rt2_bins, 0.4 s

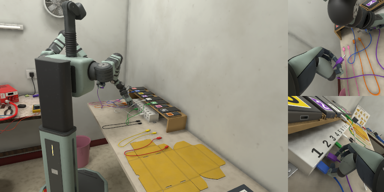R 458 -259 23, 19 -23 -95, -69 -73 4, 15, tips 12 19 90, 15 55 92, 6 38 53, -8 36 47. L 450 16 142, -7 -19 -98, -94 35 0, 3, tips 16 -27 91, 16 -48 91, 6 -38 53, -8 -36 47. Base. Camera -927 -758 647, 91 26 -33, 30 -95 8

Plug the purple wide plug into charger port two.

0 125 134 128 110 100 124 207 128 130 128 128 128 128 128 128 128 128 128 128 128 128 128 128 128 128 255 128 128 128 128 128 128 128 128 128 128 128 128 128 128 128
